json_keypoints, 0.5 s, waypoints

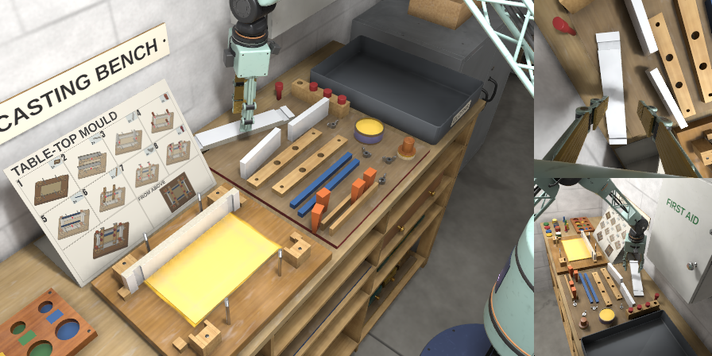R 905 131 98, 9 7 -99, -83 55 -4, 73. Camera 85 977 996, 47 -54 -70, -76 -65 0
{"arm": {"points": [894.0, 123.2, 217.0, 943.4, 105.7, 99.5, 866.4, 157.0, 96.0]}}

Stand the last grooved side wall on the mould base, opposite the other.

{"arm": {"points": [937.1, 137.2, 196.3, 980.4, 120.2, 76.4, 894.5, 155.1, 76.3]}}
